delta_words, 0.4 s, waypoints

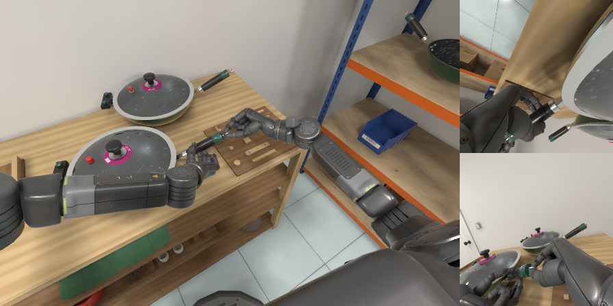R -5 478 481, -87 45 -19, -37 -34 86, 0, tips 15 40 124, 16 54 125, 6 44 74, -10 40 66, -21 39 60. L -98 525 453, -13 2 99, -46 -89 -4, 24, tips 15 -27 124, 24 -66 126, 7 -66 125, -10 -43 55, -22 -42 51. Base. Head -22 50. Camera 632, 0 77 64, 100 0 0

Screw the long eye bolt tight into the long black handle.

R left 1 tipnear 21 cw 11 tipright 5t500503499i501496499m500500497r500500497l500500498 L down 1 away 1 tipright 1 close 15t502485496i500506498m500511495r500501500l500500500 B500501500
